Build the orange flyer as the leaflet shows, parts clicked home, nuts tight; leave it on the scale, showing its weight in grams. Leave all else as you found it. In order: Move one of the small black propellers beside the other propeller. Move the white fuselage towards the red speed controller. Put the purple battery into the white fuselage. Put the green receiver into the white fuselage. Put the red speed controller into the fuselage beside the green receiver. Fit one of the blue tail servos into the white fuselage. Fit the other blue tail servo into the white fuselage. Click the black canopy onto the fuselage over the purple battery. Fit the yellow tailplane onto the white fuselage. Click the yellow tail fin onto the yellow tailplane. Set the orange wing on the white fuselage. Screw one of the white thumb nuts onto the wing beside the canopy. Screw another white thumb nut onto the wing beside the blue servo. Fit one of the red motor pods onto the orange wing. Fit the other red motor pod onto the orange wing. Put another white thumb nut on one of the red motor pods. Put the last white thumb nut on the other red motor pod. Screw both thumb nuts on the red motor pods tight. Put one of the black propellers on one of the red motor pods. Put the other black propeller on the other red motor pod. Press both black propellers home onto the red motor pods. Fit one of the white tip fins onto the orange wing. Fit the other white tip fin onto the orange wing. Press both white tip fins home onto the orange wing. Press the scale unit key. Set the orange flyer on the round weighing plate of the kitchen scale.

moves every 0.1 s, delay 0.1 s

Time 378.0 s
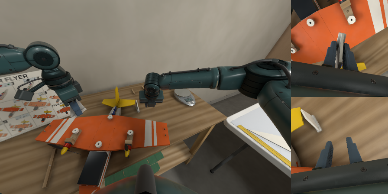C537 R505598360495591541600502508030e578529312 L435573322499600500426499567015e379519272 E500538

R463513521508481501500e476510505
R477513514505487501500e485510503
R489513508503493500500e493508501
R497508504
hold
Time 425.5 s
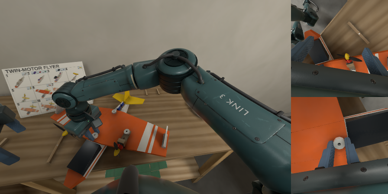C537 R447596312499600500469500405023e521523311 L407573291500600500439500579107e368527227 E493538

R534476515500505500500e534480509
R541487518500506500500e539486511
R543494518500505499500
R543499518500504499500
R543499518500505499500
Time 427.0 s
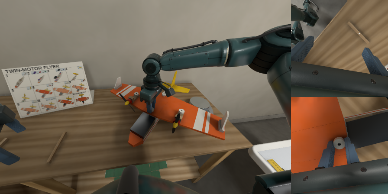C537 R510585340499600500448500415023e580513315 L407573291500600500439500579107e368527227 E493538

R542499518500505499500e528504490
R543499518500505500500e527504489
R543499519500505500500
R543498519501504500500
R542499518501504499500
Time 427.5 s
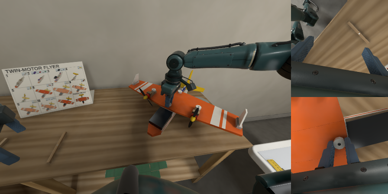C537 R533585350499600499440499420023e595516309 L407573291500600500439500579107e368527227 E493538

R542499518500505499500
R542499519500505500500e516504490
R543498519500505500500e514502490
R543498519501505500500
R542498518501505499500
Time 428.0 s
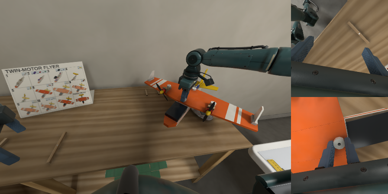C538 R555585359499600499434499425023e605519304 L407573291500600500439500579107e368527227 E493538

R542499518501505499500
R542499519500505500500
R542499519500505500500e503503498
R542499518500504499500e501503500
R540500518501504499500e499504503
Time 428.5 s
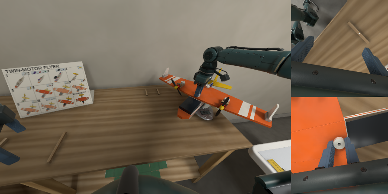C538 R578585369499600499428499431023e609522301 L407573291500600500439500579107e368527227 E493538

R535504516501504499500e498505503
R521510510
R508513504
R501509500
hold
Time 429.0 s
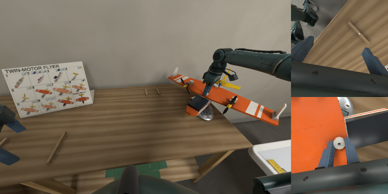C538 R592589375500600500425500434023e608525302 L407573291500600500439500579107e368527227 E493538

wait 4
R499498500
hold
hold
hold
R499500505
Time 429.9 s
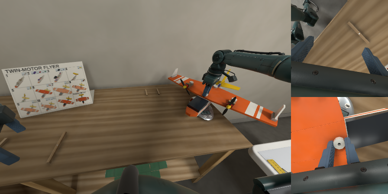C538 R592590375500600500425500434023e608525302 L407573291500600500439500579107e368527227 E493538

R499501511
R499502514
R500501514501501500500
R499500513
R499500510
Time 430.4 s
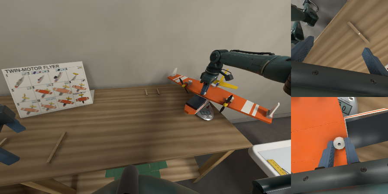C538 R592591381500600500424500435023e604527306 L407573291500600500439500579107e368527227 E493538

R500500506
hold
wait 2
R500499500
R500501500
R500502500
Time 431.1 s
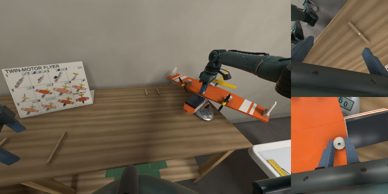C538 R592592383500600500424500435023e601528309 L407573291500600500439500579107e368527227 E493538

R500503500
R500502500
R500502500
R500502500
R500503500
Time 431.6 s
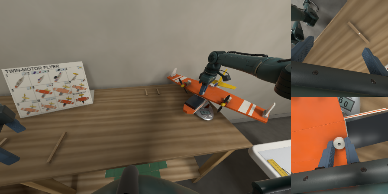C538 R592593383500600500424500435023e601529309 L407573291500600500439500579107e368527227 E493538

R500503500
R500502500
R500499500
hold
hold
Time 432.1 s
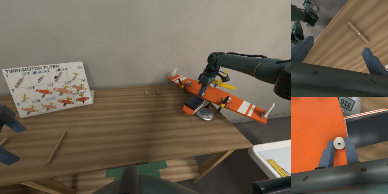C537 R592594383500600501424501435023e601529309 L407573291500600500439500579107e368527227 E493538

hold
hold
hold
R500499500499500500521
hold
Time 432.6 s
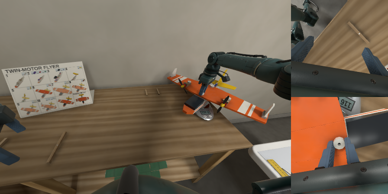C537 R592594383500600500424500435023e601529309 L407573291500600500439500579107e368527227 E493538

R500500500500500500500
hold
hold
hold
R500497500
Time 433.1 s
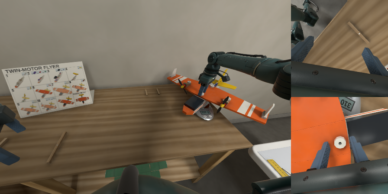C537 R592594383500600500424500435044e601529309 L407573291500600500439500579107e368527227 E493538

R500492499
R500485499
R499477500
R500477500
R500487500
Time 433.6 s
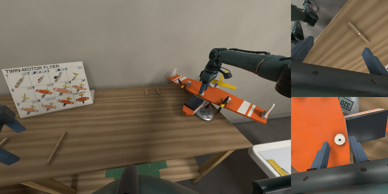C537 R592588383500600500424500435044e601527309 L407573291500600500439500579107e368527227 E493538

hold
R500500500
hold
R500495500
R500485500
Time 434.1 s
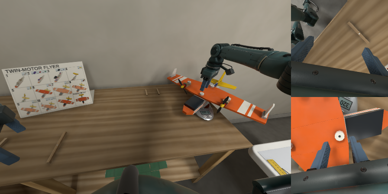C537 R592585383500600500424500435044e601526309 L407573291500600500439500579107e368527227 E493538

R498475494500497500500
R495470483500491500500
R492474469500485500500e524483477
R488487456500478500500
R486498447499474500500
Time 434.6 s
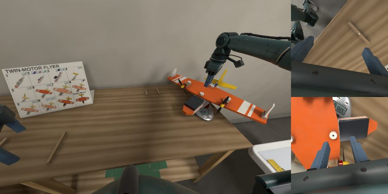C537 R589573375500600500435500424044e606520303 L407573291500600500439500579107e368527227 E493538

R485502444499473500500
R485502445499473500500
R484501446499472500500e523507470
R485501450499473500500e519507473
R487501456499477501500e515507477
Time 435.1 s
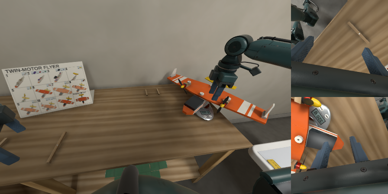C537 R581572347501600501478501402044e622522286 L407573291500600500439500579107e368527227 E493538

R491501466499482501500
R494501477499488500500
R496501487499493500500
hold
hold
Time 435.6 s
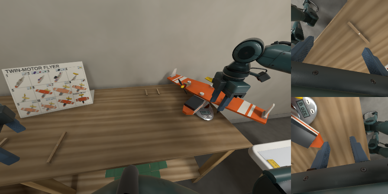C537 R577573333500600500503500400044e627525278 L407573291500600500439500579107e368527227 E493538

hold
hold
hold
hold
hold
